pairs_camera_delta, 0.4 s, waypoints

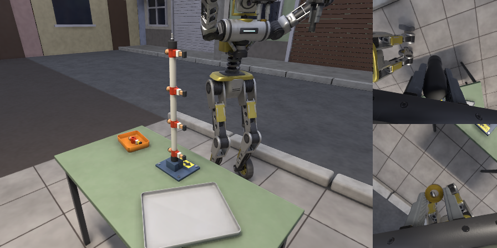R 373 -517 1105, 2 98 19, -99 4 -10, 30. L 636 -519 1130, -1 91 41, 23 40 -89, 31. Base. Camera 1224, 1 -91 -41

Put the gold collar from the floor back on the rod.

R: position x=-1 y=+0 z=+0 grip=-6 | L: position x=-1 y=+0 z=+0 rotation rx=-0.1 ry=+0.0 rz=-0.1 grip=-10 | base forward=+115 left=-15 turn_left=-14.7
